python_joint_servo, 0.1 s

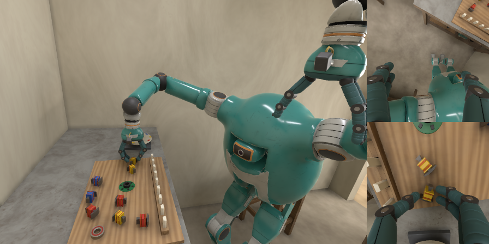R joints 111 92 -89 112 99 -77 72, 468 -335 851, -1 0 -100, 88 -48 -1, 31, tips 0 -24 146, 12 23 147, -12 23 146. L joints 156 86 -71 114 -39 115 -13, 301 219 1180, 0 0 -100, 0 -100 0, 126, tips 0 75 145, 12 -74 147, -12 -74 147. Torso joints 381. Base. Camera 736 333 1286, -59 -73 -34, -80 60 8
right.servo_j([1.930, 1.613, -1.546, 1.959, 1.731, -1.338, 1.254])
right.gripper.move(0.031)
right.move_thumb(0.000, -0.024, 0.146)
right.move_index(0.012, 0.023, 0.147)
right.move_middle(-0.012, 0.023, 0.146)
left.servo_j([2.722, 1.493, -1.237, 1.997, -0.675, 2.010, -0.227])
left.gripper.move(0.126)
left.move_thumb(0.000, 0.075, 0.145)
left.move_index(0.012, -0.074, 0.147)
left.move_middle(-0.012, -0.074, 0.147)
torso.move(0.381)
base.move(0.000, 0.000, 0.000)

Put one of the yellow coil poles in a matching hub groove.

right.servo_j([1.930, 1.612, -1.546, 1.960, 1.730, -1.338, 1.255])
right.gripper.move(0.028)
right.move_thumb(0.000, -0.020, 0.146)
right.move_middle(-0.012, 0.017, 0.146)
